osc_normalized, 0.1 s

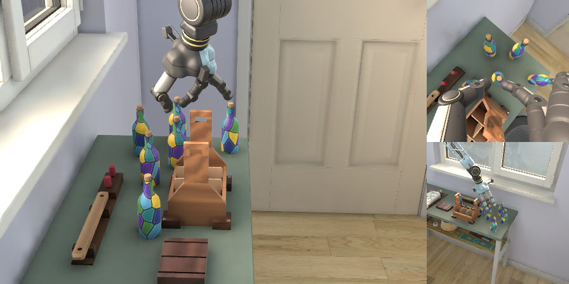R 753 -351 180, 25 -34 -91, -77 -63 3, 20, tips 0 -26 174, 30 119 162, 0 17 175, -30 122 159. Base. Camera 605 906 670, 5 -90 -42, -100 -5 1

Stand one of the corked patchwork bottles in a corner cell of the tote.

[0.005, -0.017, -0.016, -0.005, -0.003, 0.014, 0.60, 0.000, 0.000, 0.000, 0.000, -0.009, 0.008, 0.000, 0.000, 0.000, 0.000, 0.000, 0.000, 0.000, 0.000, 0.000]
